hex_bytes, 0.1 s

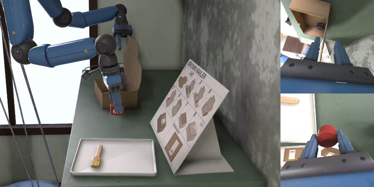R -75 468 1339, 17 98 4, -26 1 97, 50. L -71 378 1972, 15 73 -67, 96 4 26, 38. Base. Camera 593, 1 30 95, 100 -2 0

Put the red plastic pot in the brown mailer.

7C595280C8008008007DB800800800800800800989800800800
